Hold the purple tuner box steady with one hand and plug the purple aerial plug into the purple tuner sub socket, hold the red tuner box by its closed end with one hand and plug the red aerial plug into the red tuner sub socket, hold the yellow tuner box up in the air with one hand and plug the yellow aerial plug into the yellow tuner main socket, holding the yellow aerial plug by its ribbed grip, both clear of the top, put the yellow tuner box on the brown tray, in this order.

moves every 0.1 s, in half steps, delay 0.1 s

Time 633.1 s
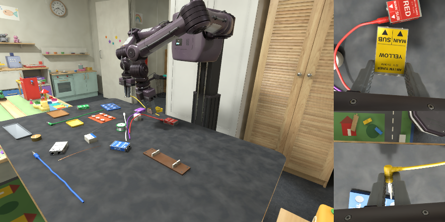C519 R436582560499600500586501448011e442480626 L483576472522596518567498426044e528472434

R538458476500456500500 L452474569501440504500
R541460475500456500500 L452478571501440504500
R541462475502454501500 L451478573503440503500
R540462472502456501500 L451478575506442500500
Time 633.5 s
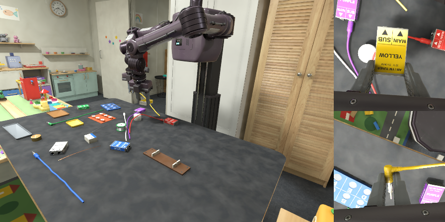C519 R445574554499600500598501481011e440478623 L472570487509596526593501464044e527476435

R538462470501460498500e482486463 L449478573506444500500e472516523
R536466465501466498500e476472453 L449478573506448500500
R533474460500472500500e476468441 L454480570509454498500
R522484461500484500500e482470442 L463484560506470500500
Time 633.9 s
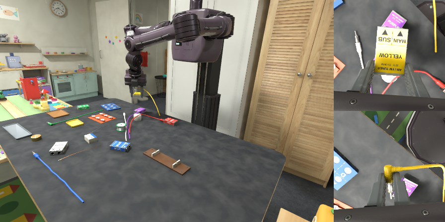C519 R452566547499600500600501510011e436475615 L460566504498595532600500504044e521480440

R513494464 L473486548502486501500
R507498475 L487492536
R506498485 L496496522
L502498509502500501500
